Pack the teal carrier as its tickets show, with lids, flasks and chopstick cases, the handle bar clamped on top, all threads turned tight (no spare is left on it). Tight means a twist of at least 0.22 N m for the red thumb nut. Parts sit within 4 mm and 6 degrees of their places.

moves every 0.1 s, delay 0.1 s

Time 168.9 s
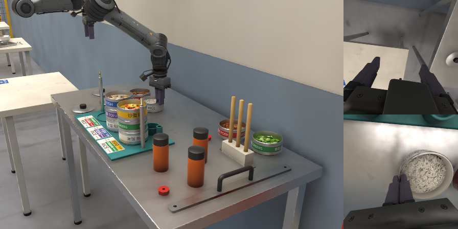C522 R486634616500600499428500570006e430523588 L375582768500600500546500411094e304534711

R497462497501497500500
R492453495501495501500
R482453490500491501500
R473459485500486500500
R467471482501483501500
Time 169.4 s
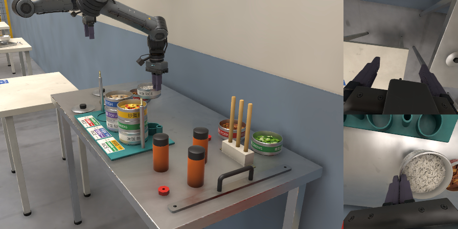C522 R482614614500600499423501563006e426516574 L375582768500600500546500411094e305534711

R466483482501482501500
R466492483501481501500
R465497482500481501500
R465500482500482500500
R465502482501482500500
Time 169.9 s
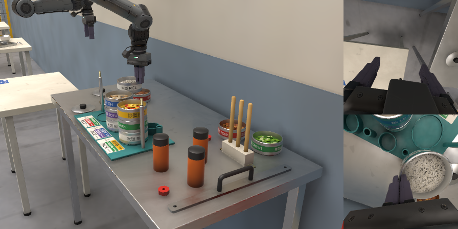C522 R461605603500600499404501530006e416497553 L375582768500600500546500411094e305534711

R467511483501482501500
R470523485500484501500
R477535489500488501500
R485540493500492501500
R492533496
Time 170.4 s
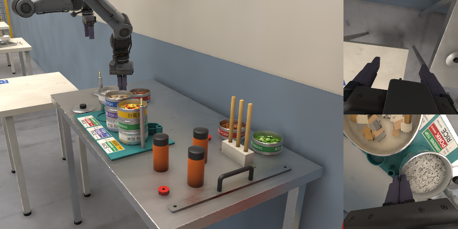C522 R446615595500600500400500502006e411495550 L375582768500600500546500411094e305534711

R496521498500498500500
R499509499
R499502499
hold
R500499499500500501500
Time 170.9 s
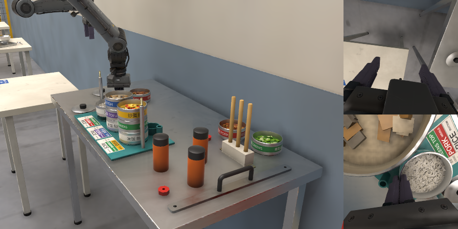C522 R443626594501600500400501498006e408502553 L375582768500600500546500411094e304534711

R500499500
hold
R500498501500500502500
R500499501499500502500
R500502500
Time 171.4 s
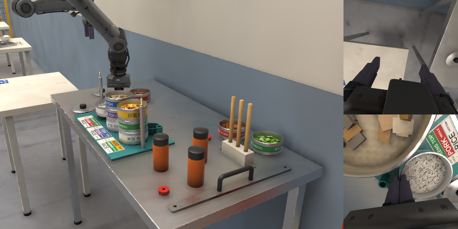C522 R443626594499600500400499498006e409502554 L375582768500600500546500411094e304534711

R499505500
R499507500
R500509500
R500507500500500501500
R500504500
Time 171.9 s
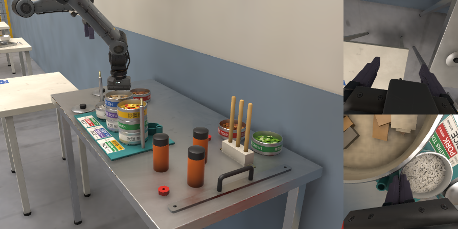C522 R443630594499600499400499498006e408506556 L375582768500600500546500411094e304534711

hold
R500500499
hold
hold
R500501499500500500516
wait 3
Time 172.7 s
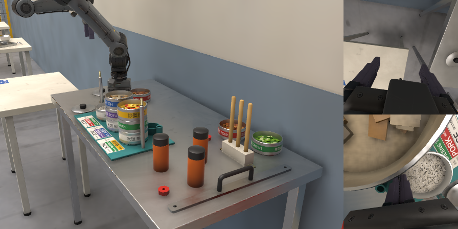C522 R443631594499600500400499498006e408506556 L375582768500600500546500411094e304534711

hold
hold
R500494501
R500484501
R502474504500501500500
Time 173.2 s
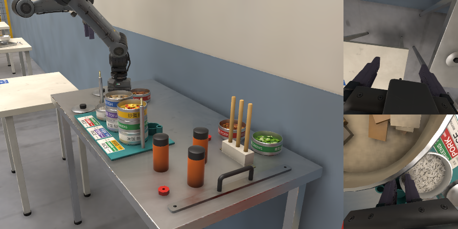C522 R443630594499600500400498498022e408505556 L375582768500600500546500411094e305534711

R506467512500502500500
R513472525500503500500
R519486538500505500500
R522497546500506500503
R523503547500506500500
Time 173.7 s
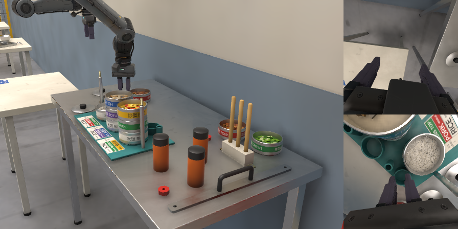C522 R449617604499600500400499503022e412503555 L375582768500600500546500411094e304534711

R524504546500506500500
R523504547500506500500
R523504547500506499500
R523504546500506499500
R522506544500506500500
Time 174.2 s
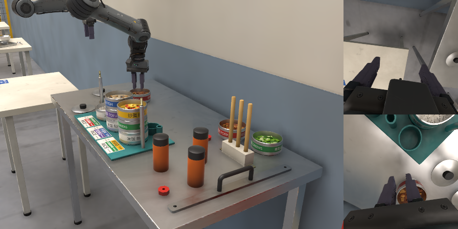C522 R462619631499600500401500515025e419521576 L375582768500600500546500411094e304534711

R520510541500506500500
R516511534500505500500
R511509522500503500500
R507506512
hold
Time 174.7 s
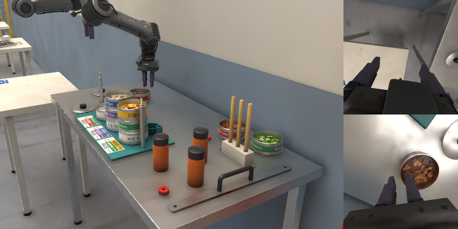C522 R472624651499600500403499525025e426528597 L375582768500600500546500411094e304534711

R500501500
hold
hold
R499506500500500499500
R499512500
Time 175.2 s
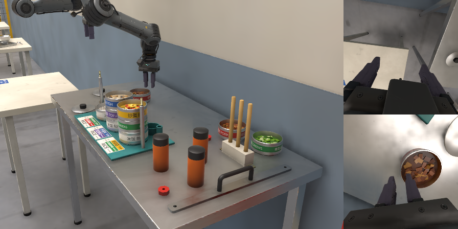C522 R472624652499600500403500525025e426528597 L375582768500600500546500411094e304534711

R498517500
R500518501501500500475
R500515501
R501510500500500499500
R501505499
